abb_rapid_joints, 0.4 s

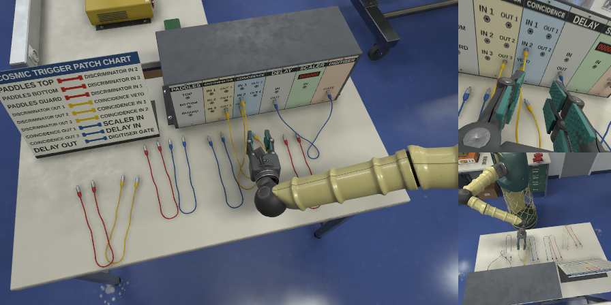R joints 114 49 39 109 22 78 123, 858 -457 138, 74 -58 -34, -62 -79 0, 40. Torso joints 680. Camera 594 -68 989, 31 -31 -90, -67 -74 2
MoveAbsJ [114.3,49.5,39.0,108.7,21.7,77.6,123.0], vmax, fine, tool0;
g_MoveTo 39.9;
Set_torso [680.0];

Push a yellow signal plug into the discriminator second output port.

MoveAbsJ [108.9,38.2,43.9,104.1,28.6,84.6,126.6], vmax, fine, tool0;
